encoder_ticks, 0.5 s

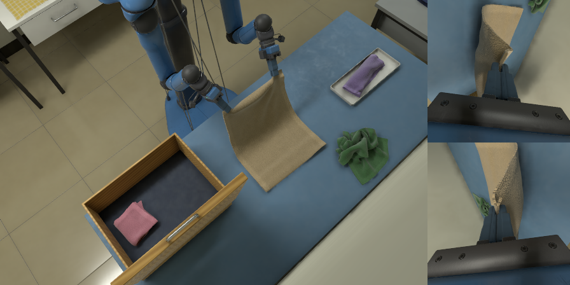R joints -2 4 143 14 -103 -85, 494 -146 1072, 67 26 -70, -72 0 -69, 5. L joints -5 5 142 11 -103 -84, 496 134 1072, 66 -25 -70, 73 0 69, 4. Torso joints 677. Base. Camera 1138 -634 2425, -37 23 -90, 64 77 -7
2020,2095,3673,2204,881,1080,5,1989,2100,3668,2178,880,1096,4,677,0,0,2048

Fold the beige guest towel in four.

2026,2243,3651,2206,874,1075,4,1997,2242,3648,2180,882,1084,0,677,0,0,2048
